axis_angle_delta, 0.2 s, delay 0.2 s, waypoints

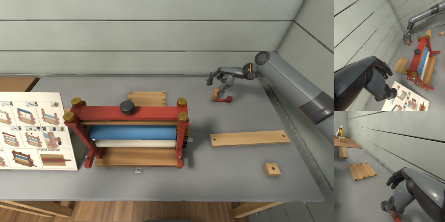R 660 -216 130, -10 42 -90, 82 55 17, 46, tips 17 16 123, 26 78 125, 6 78 124, -13 40 67. L 375 350 448, 1 0 -100, -82 57 -1, 37, tips 17 -20 124, 26 -74 125, 6 -74 125, -13 -40 67. Base. Head 0 50. Camera 127 0 611, 64 0 -77, 0 -100 0

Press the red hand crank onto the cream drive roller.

right position: 2.6 -7.1 -1.1; rotation: -0.92 -0.28 0.28 17.0; thumb: 0.0 -0.1 0.0; index: 0.0 0.0 0.0; middle: 0.0 0.0 0.0; ring: 0.0 0.0 0.0
left position: 0.0 0.0 0.0; gripper: 3.7; thumb: 0.1 0.0 0.0; index: 0.0 0.0 0.0; middle: 0.0 0.0 0.0; ring: 0.0 -0.1 -0.1
base: 0.0 0.0 0.0
head: 0.2 -0.2
